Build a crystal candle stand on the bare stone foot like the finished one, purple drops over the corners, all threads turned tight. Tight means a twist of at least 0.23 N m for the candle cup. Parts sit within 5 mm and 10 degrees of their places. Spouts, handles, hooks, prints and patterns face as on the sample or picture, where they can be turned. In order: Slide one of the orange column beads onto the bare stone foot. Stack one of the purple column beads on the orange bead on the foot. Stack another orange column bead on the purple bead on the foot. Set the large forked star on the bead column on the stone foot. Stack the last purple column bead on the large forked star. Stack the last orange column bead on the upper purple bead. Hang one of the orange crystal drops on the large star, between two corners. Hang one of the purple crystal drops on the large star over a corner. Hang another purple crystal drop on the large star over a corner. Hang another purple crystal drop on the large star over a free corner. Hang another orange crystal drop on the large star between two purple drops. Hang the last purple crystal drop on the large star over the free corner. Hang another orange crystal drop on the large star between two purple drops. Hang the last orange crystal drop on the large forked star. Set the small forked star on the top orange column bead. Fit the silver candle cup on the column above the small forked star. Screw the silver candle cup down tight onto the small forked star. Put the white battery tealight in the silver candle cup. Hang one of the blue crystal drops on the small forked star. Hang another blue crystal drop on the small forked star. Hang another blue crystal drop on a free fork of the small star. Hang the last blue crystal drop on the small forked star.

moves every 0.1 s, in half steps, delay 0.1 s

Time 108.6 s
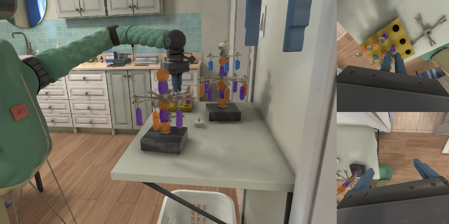C519 R536511342500600500510500400110e421459286 L507570518501600500420501441012e420508611

hold
L497498500500500500497
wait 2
L499486502
L499472502
L497450500e504480491
L497436498e503472490
L500432483500502500500
L505444462
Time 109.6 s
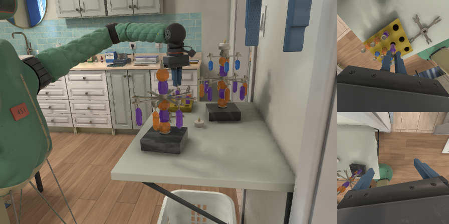C519 R536511342500600500510500400110e421459286 L507560518501600500419501441012e420503609

L511458434500504500500
L514470412e565468443
L514480394500504500500e575466433
L512486391500504500500e577470427
L511492392500504500500e575476426
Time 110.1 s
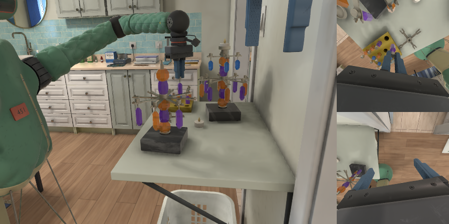C519 R536511342500600500510500400110e421459286 L510552500500600500418500443012e431496599

L511492395498504499500e571482425
L512490393498504499500e571482421
L511492395498504499500e568484418
L512492393500504500500
L512492393498504499500
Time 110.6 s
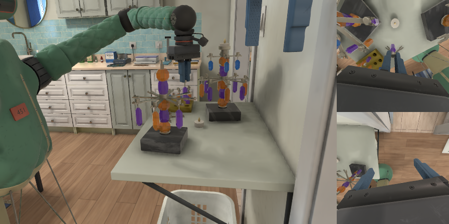C519 R536511342500600500510500400110e421459286 L513550473500600500416500446012e447489581

L511492395498504499500
L509492401e554490411
L508492413500502500500
L506492433
L505496459500502497500
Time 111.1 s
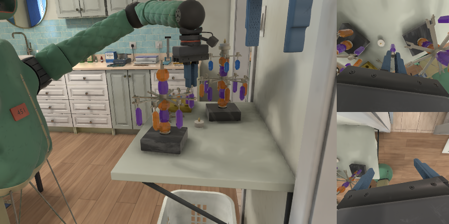C519 R536511342500600500510500400110e421459286 L517549446500600500414500448012e460485559

L502496480
L499494494
L497496498
hold
hold
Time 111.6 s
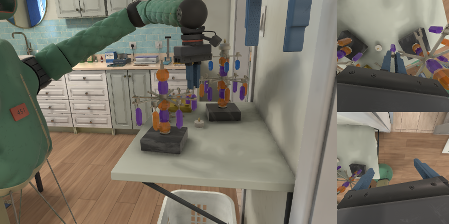C519 R536511342500600500510500400110e421459286 L518548440501600500414501449012e463484554

hold
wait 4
L498496503
hold
hold
hold
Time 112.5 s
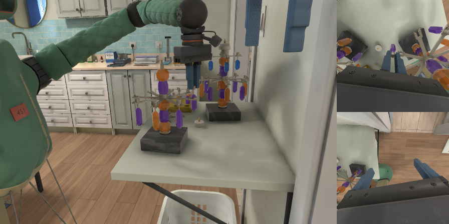C519 R536511342500600500510500400110e421459286 L518548440501600500414501449012e463484554

L492498497499498502500
L486498492
L481498489499498502500
L477498488
L478500489
L481502492
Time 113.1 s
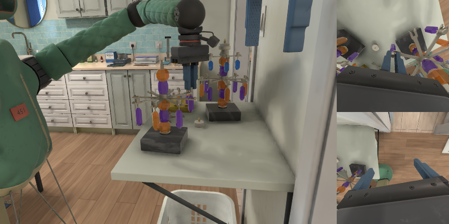C519 R536511342500600500510500400110e421459286 L514549437500600499415500448012e463484553

L490502497
L494502501500500500514
L496502502
hold
hold
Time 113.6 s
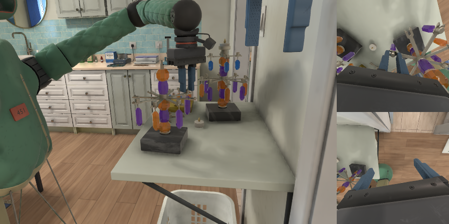C519 R536511342500600500510500400110e421459286 L512550436500600499415500448026e463484553

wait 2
L499484502500502500500
L499470504500504500500
L497460515500506500500e496492502
L494462533500508500500e488494516
L494480560500510500500e483510542
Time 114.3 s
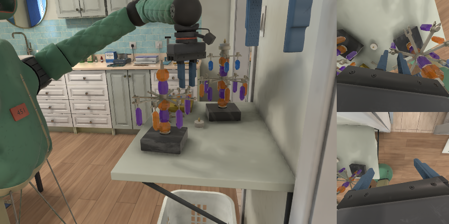C519 R536511342500600500510500400110e421459286 L512545437500600500413500450026e462482554

L495506585500512500500e477528563
L494520604500516500500e472538576
L494524611500518500500e468542583
L492524610500518500500e465542580
L493526613500518500500e460544580
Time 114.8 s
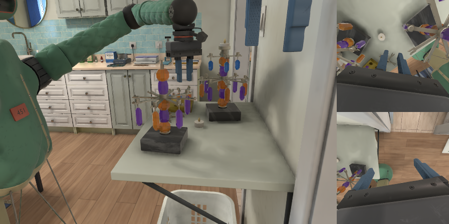C519 R536511342500600500510500400110e421459286 L511547461500600499407500462026e451489576

L492524615502520501500e455544576
L493524616502520501500e454548575
L493524613500520500500e452548571
L493526613500520500500e448542566
L491526612500518500500e447540560
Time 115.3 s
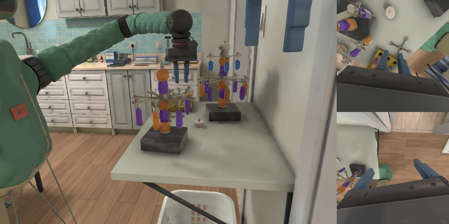C519 R536511342500600500510500400110e421459286 L510553487500600499403500477026e440498593

L494524611500518500500e446542558
L495524614501516498500e445546556
L494524609501516498500e446538548
L493520599502512501500
L493516579502510501500
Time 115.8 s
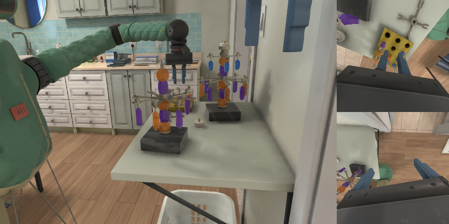C519 R536511342500600500510500400110e421459286 L509561515500600499400500493026e423507609

L496510551
L497506528
L499500512500500500500
hold
L499496502
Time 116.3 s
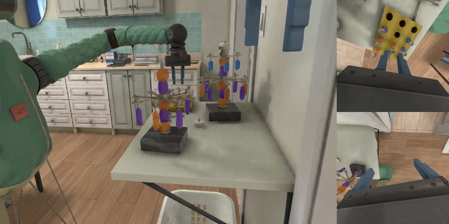C519 R536511342500600500510500400110e421459286 L508564528500600500400500497026e416512614

hold
L497498500
hold
L497498500
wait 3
L498496499
hold
hold
L498498499
hold
hold
L498506499
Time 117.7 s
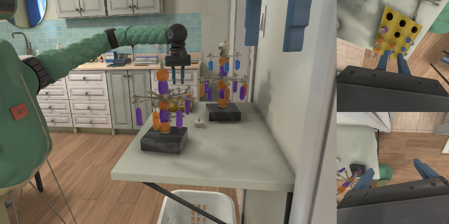C519 R536511342500600500510500400110e421459286 L508564528500600500400500497026e416512614

L497514498500502500500
L497524498
L497524500
L497518500
L497508500
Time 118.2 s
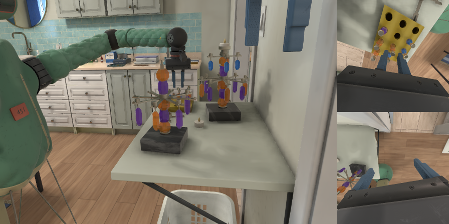C519 R536511342500600500510500400110e421459286 L508569528500600500400500498026e417514615

hold
hold
L498498499501500498484
hold
hold
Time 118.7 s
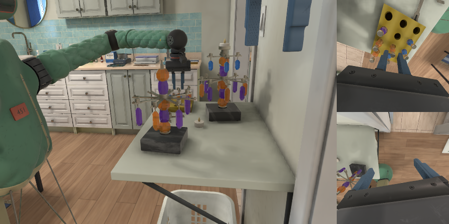C519 R536511342500600500510500400110e421459286 L508570527500600500400500498026e417514615

hold
hold
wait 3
L497484500
L497468500e509486491
L497446500e506480492
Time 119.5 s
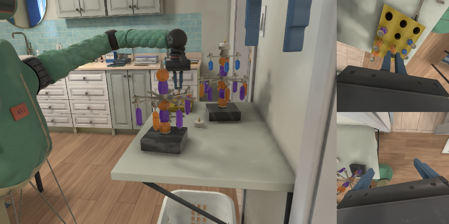C519 R536511342500600500510500400110e421459286 L508567528500600500400500498012e416513615

L499430494e508472489
L500422473500502500500
L503428448
L514442422500502500500
L526454405500502500500e576462439
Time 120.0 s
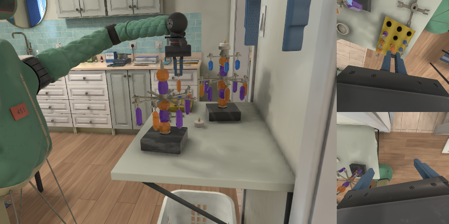C519 R536511342500600500510500400110e421459286 L510550518500600500400500499012e422505609

L534466394500504500500e584460427
L538474392500504500500e585464423
L534484391e584474420
L529488391498502499500e580480419
L523492389498504499500e577484417
